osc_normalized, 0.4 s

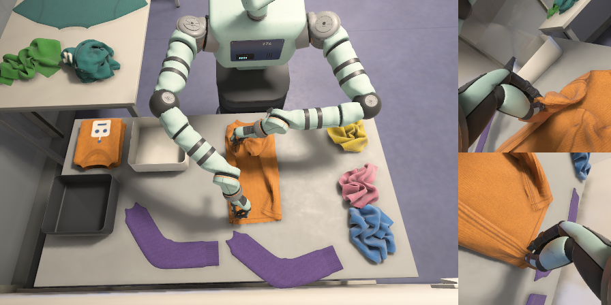R 669 -98 802, 26 -38 -89, 36 89 -27, 0, tips 13 36 103, 18 47 105, 3 46 104. L 396 -79 835, 0 -26 -97, -2 97 -26, 0, tips 13 -34 103, 17 -47 105, 3 -44 104. Base. Camera 897 -98 1797, -42 -2 -91, 3 100 -3

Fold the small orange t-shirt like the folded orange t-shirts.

[0.002, 0.080, -0.047, -0.151, -0.033, 0.011, 1.00, 0.000, 0.000, 0.000, 0.000, 0.000, 0.000, 0.000, 0.000, 0.000, -0.002, 0.186, -0.105, -0.085, -0.017, -0.060, 1.00, 0.000, 0.000, 0.000, 0.000, 0.000, 0.000, 0.000, 0.000, 0.000, 0.000, 0.000, 0.000]
